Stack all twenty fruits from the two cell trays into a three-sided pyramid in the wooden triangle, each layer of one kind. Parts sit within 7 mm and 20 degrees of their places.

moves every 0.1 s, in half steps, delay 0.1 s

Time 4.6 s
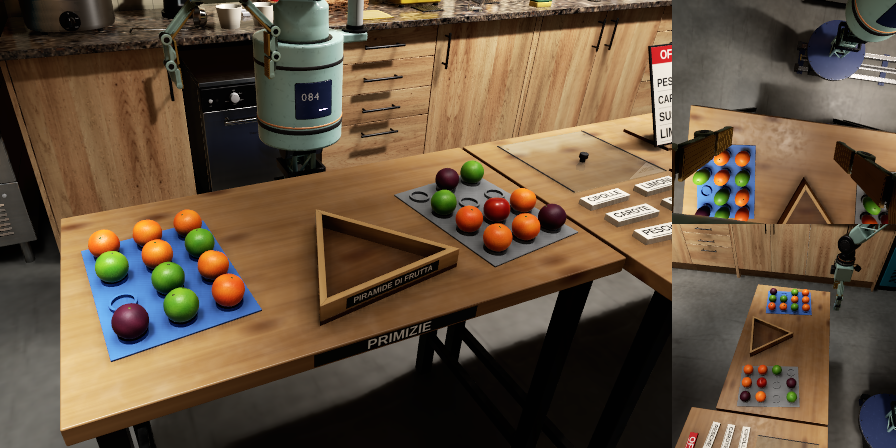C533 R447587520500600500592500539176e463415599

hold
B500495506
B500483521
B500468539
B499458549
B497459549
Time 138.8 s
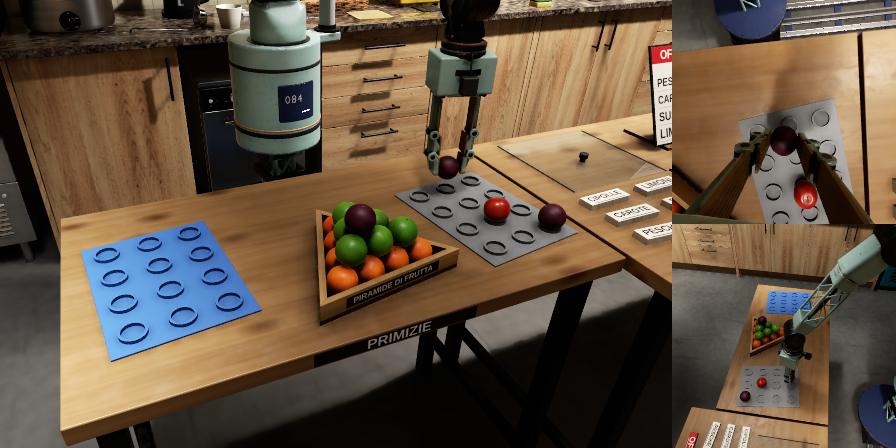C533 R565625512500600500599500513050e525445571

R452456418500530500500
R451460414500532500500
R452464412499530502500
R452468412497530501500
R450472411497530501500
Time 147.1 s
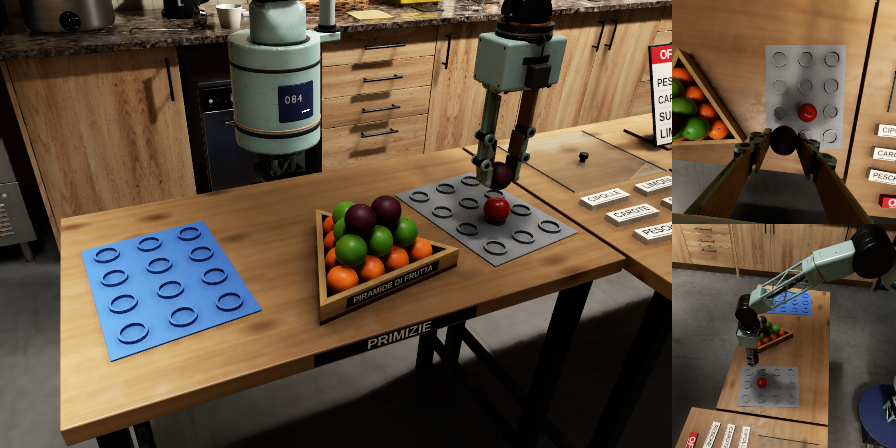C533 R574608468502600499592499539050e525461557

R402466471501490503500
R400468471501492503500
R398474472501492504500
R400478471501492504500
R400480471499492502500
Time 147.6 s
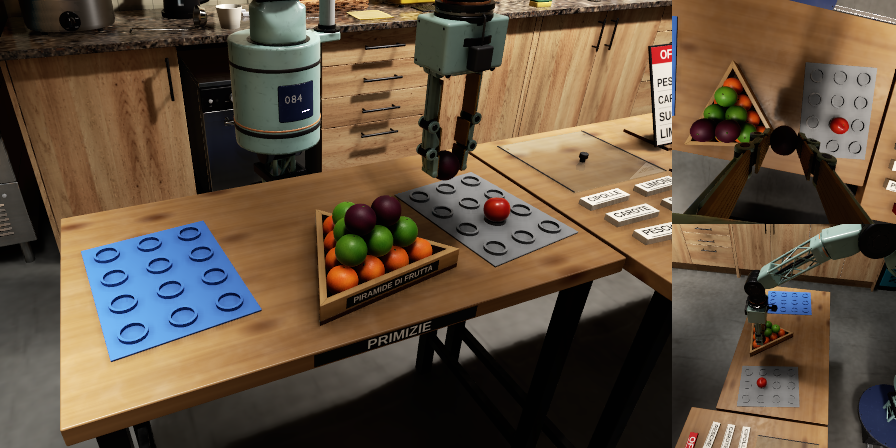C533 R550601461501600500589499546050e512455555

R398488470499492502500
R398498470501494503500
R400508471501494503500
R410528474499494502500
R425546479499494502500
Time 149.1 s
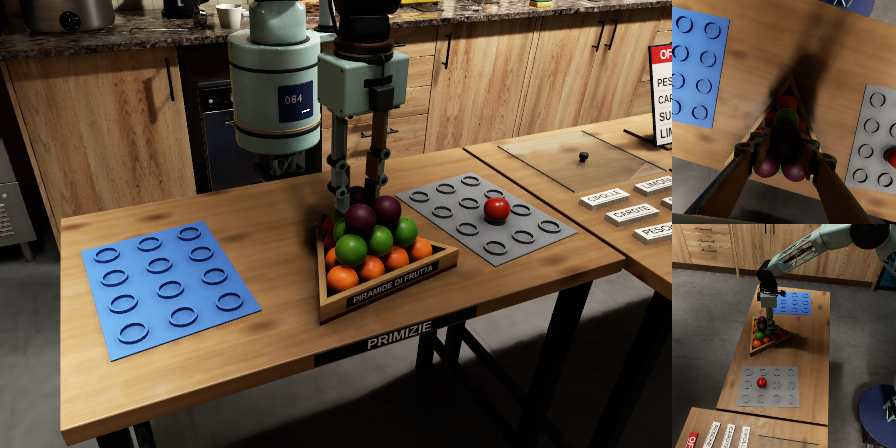C533 R513615451500600501584500554050e491460544

hold
hold
hold
hold
hold
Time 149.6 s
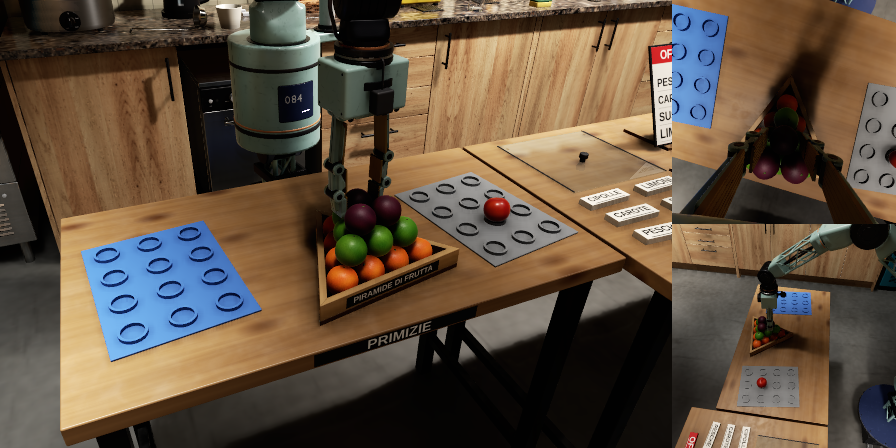C533 R514615451500600500584500554063e492461544

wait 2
R500478500
R504456501500500500504
R521440511
R545442522
R571460534
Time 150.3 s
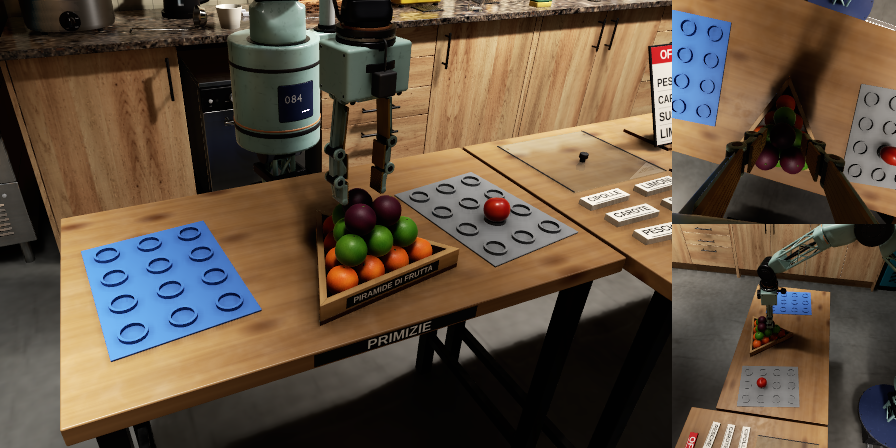C533 R515607452501600499584500554067e492456548

R589480543502498501500
R597500545
R597506545502498501500
R597510545
R597516545501498498500
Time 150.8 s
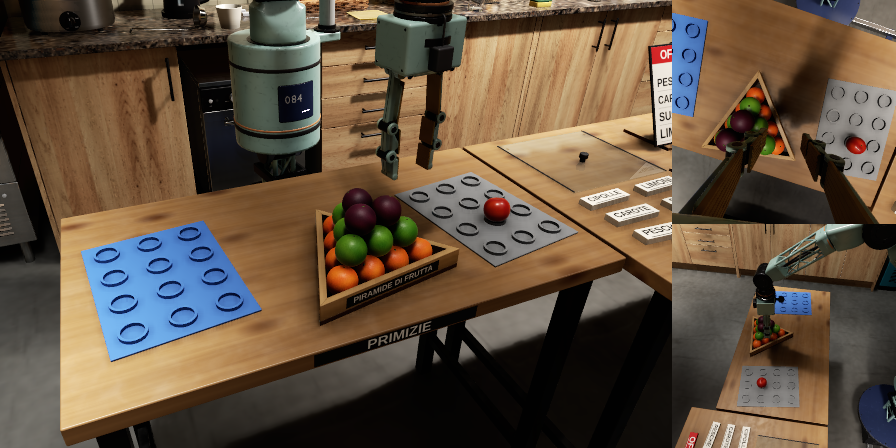C533 R538602463499600499584501555067e505452555

R594520547501498498500
R592524546
R591530543501498498500
R591532543
R589538543
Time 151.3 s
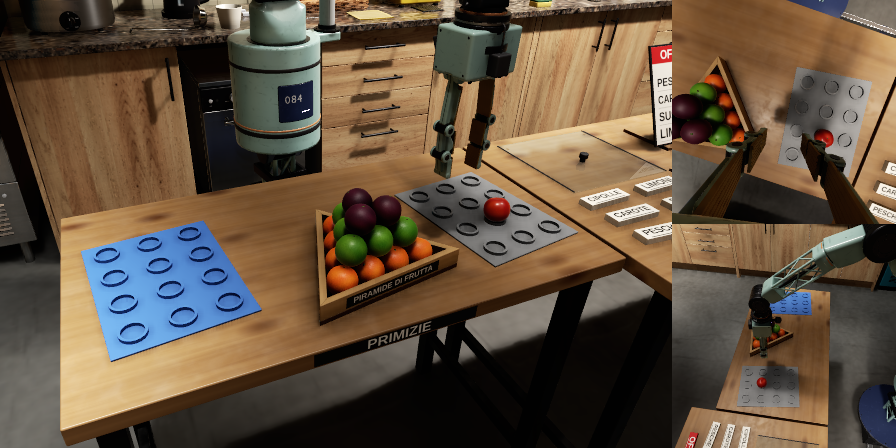C533 R564608475499600499583501556067e521454560

R586544540501498498500
R579552535
R568558531501498496500
R544556521
R520544511
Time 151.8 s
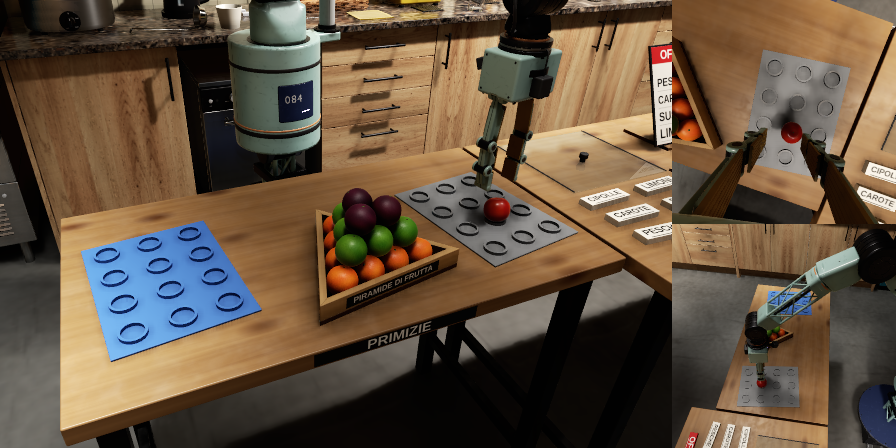C533 R588622486499600500582501557067e538464562

R506524502
R500506500
hold
hold
R499524502
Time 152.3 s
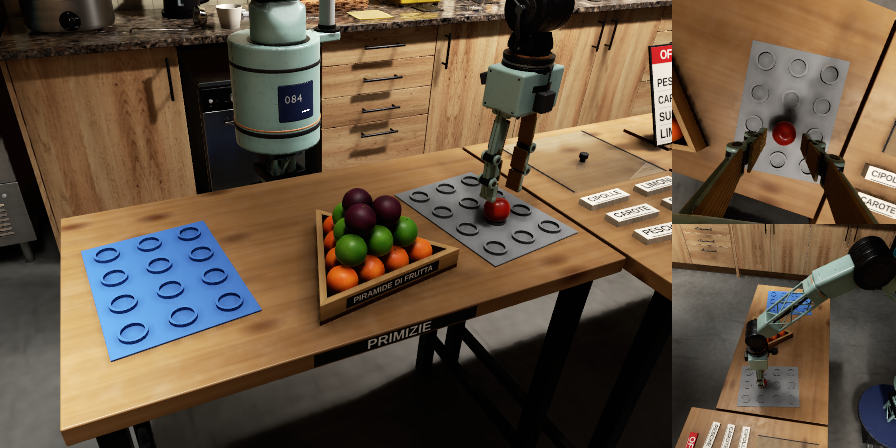C533 R589627487500600500582500557067e538466561

R499546502
R500554500
R500540500
R500524500
R500516500500500500483
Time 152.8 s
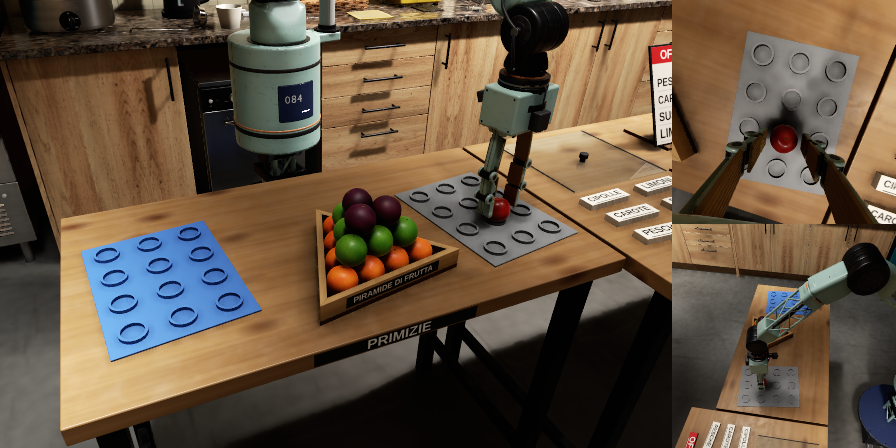C533 R589637487500600500582500557067e540472558

R500506500
hold
hold
R500500500
hold
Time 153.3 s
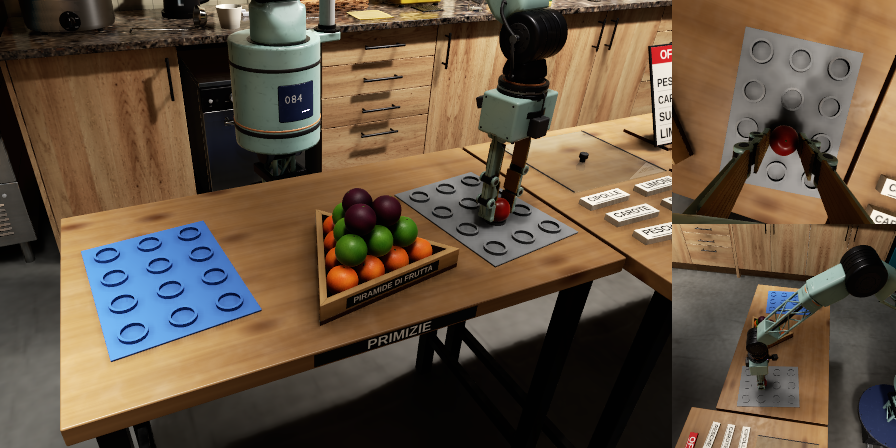C533 R589638487500600500582500557052e541473557

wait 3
R500480500
R494456498
R475436487
R455432472
R437432462
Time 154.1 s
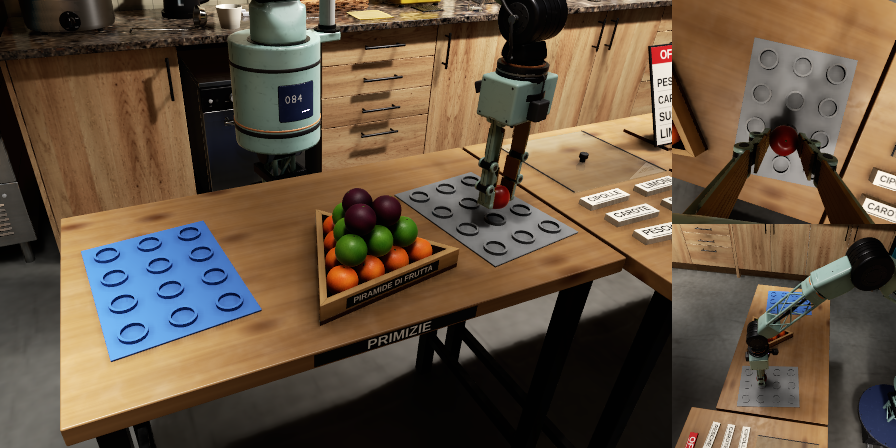C533 R586629485500600500582500557052e538467559

R428436457500502500500
R425444454
R423448453
R420450450501502503500
R419454452
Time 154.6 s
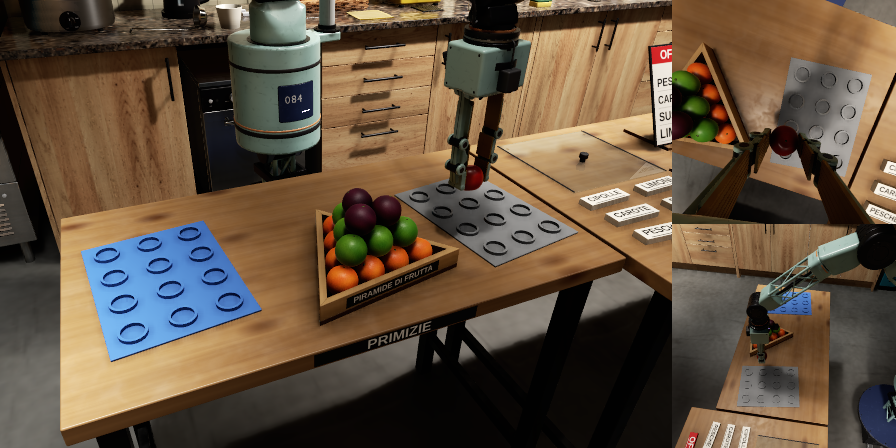C533 R566612473501600500583499556052e523458558

R417458451499502502500
R417458451
R415462450499502502500
R416466448
R414470448
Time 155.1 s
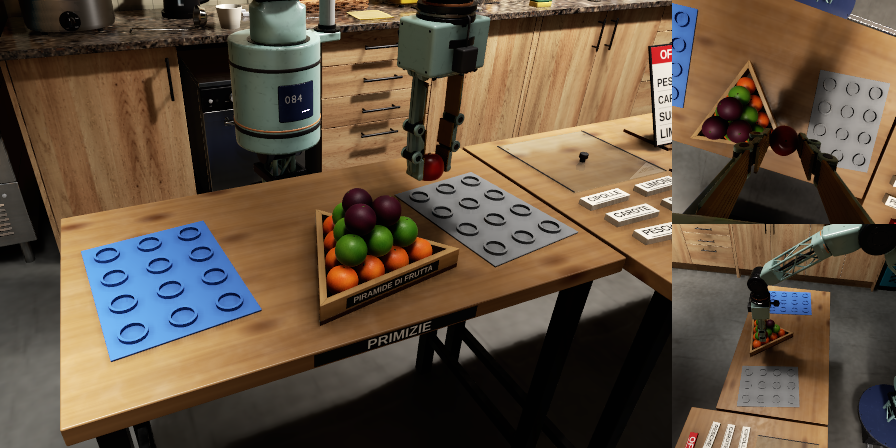C533 R540600458501600500584499555052e505454553

R414474448499502502500
R416484448
R421494452
R442512466
R467522480
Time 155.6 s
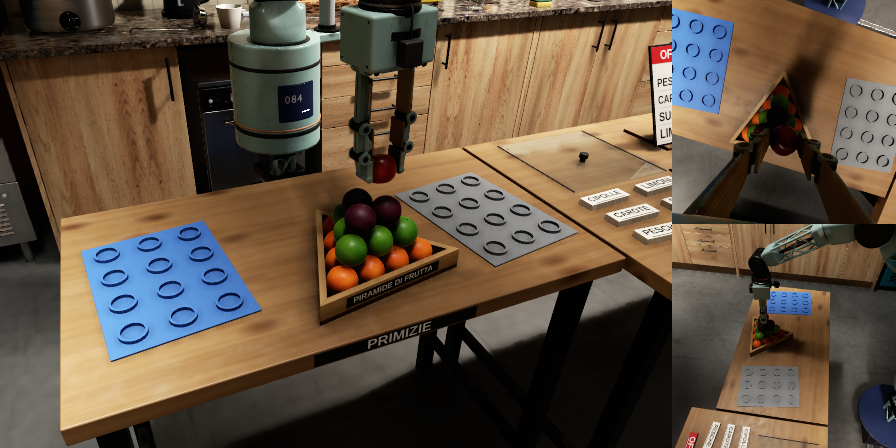C533 R520596446501600501584499554052e494457548

R488518492
hold
hold
hold
R502516501
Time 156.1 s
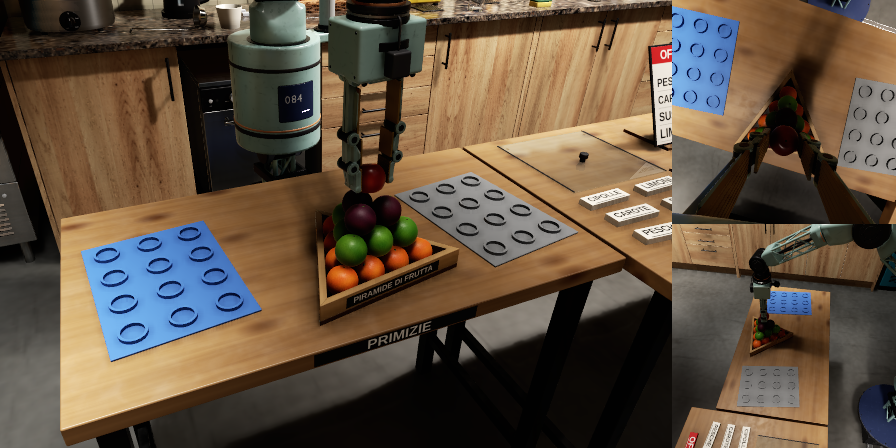C533 R518599444500600500584500554052e493459546

R502532501
R500528500
R499512502500502500510
hold
hold
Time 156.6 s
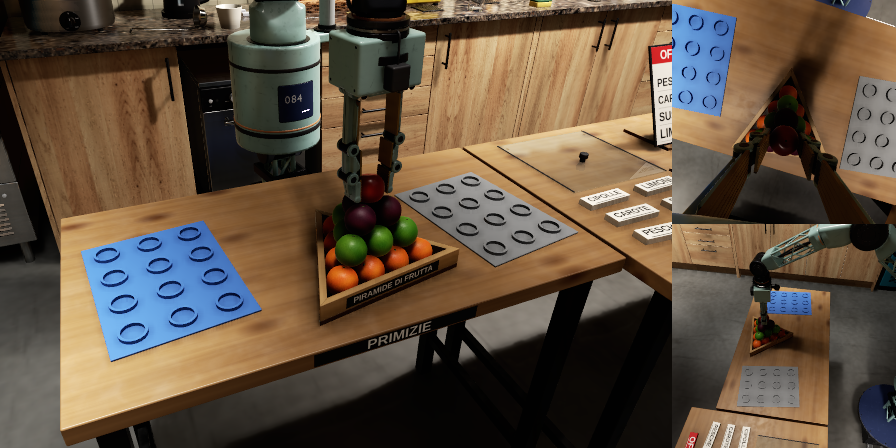C533 R518604445500600500584500554052e493461544

hold
hold
hold
R500480500
R500454500500500500528
R498426506
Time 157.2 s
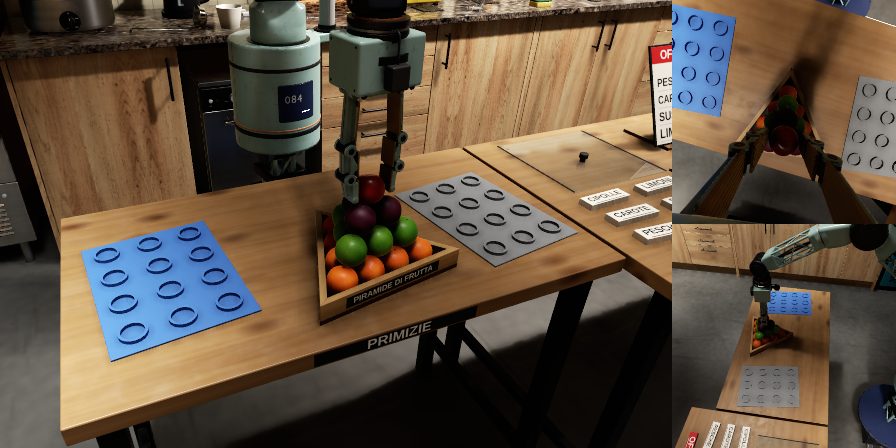C533 R518603445500600500585500553062e493460545

R497416516
R489428545
R481450576
R475474593
R473488599
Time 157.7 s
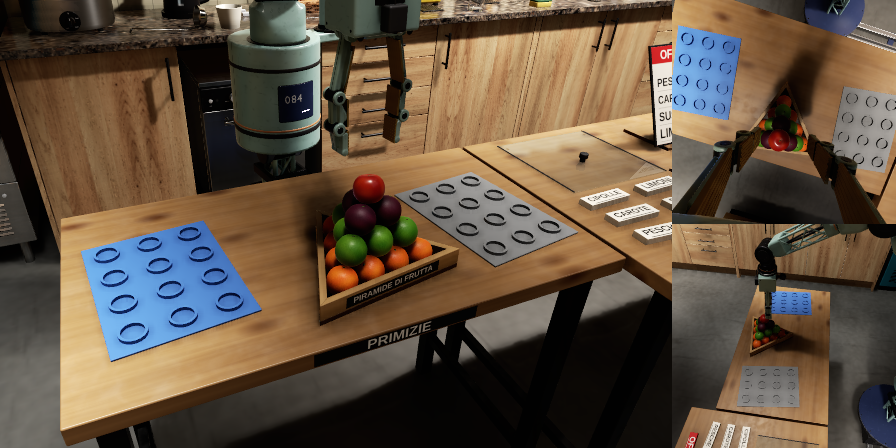C533 R515585454500600499585500553090e490445557

R472494602
R473494605
R474494601
R475496593
R480498571
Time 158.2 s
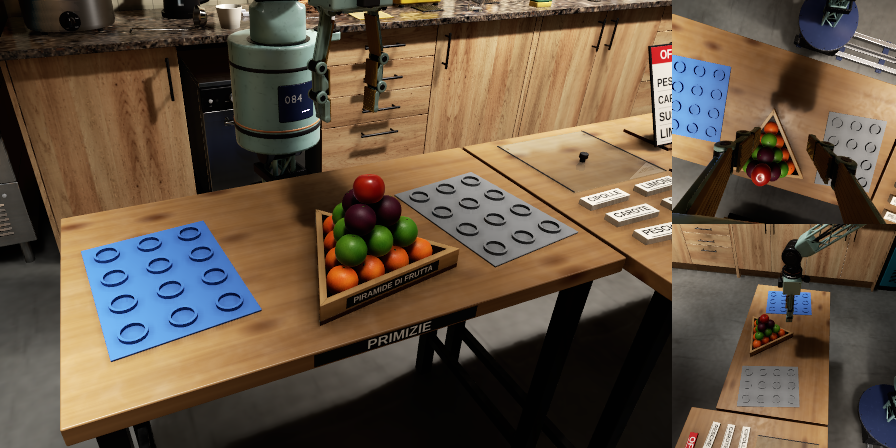C533 R508582484501600498585501553090e485425579

R487500551
R494500525
hold
hold
hold
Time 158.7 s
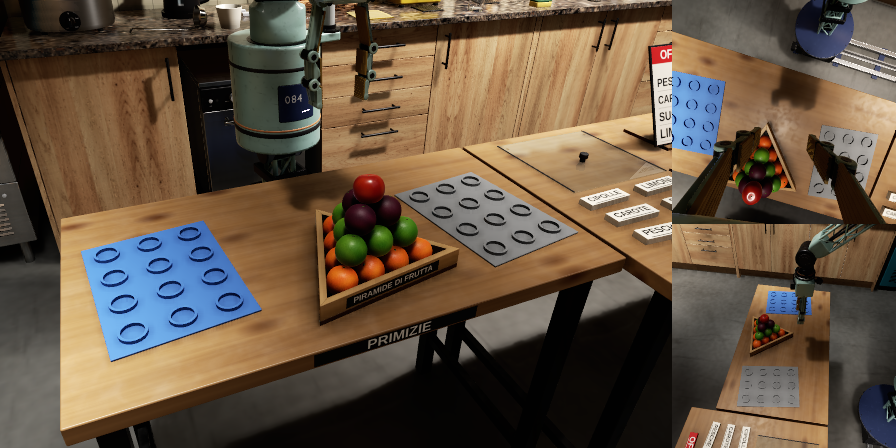C533 R505582493500600499585500553090e484422582

hold
hold
hold
hold
hold
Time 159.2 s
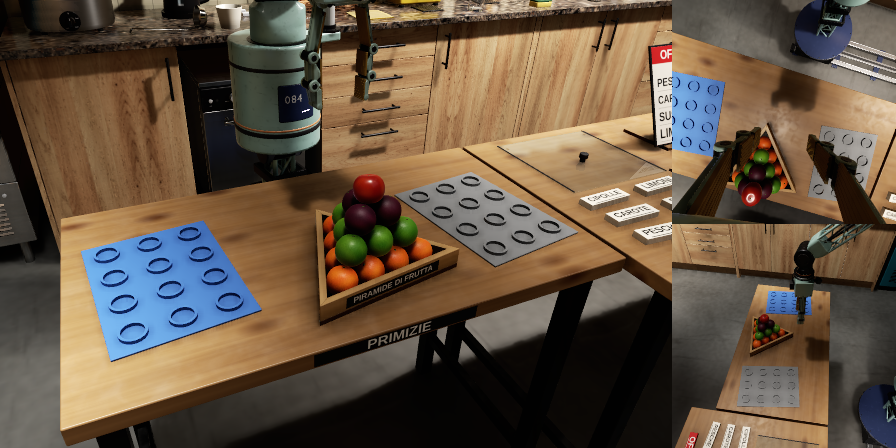C533 R505582493500600500585500553090e484422582

hold
hold
hold
hold
hold
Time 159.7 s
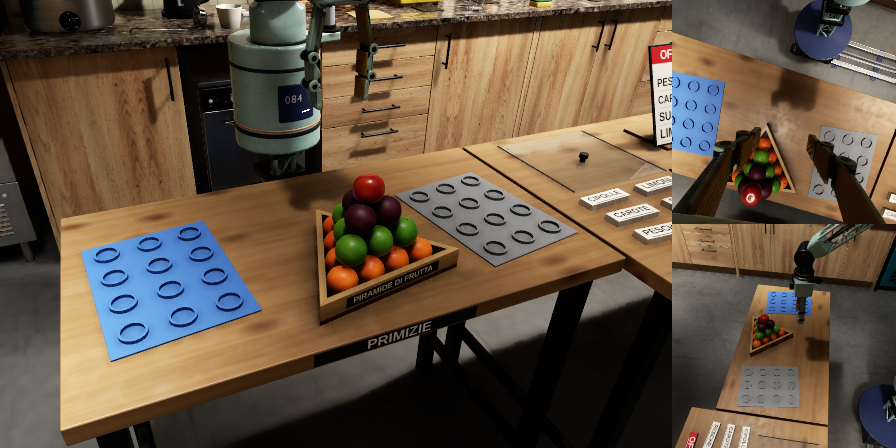C533 R505582493500600500585500553090e484422582

done
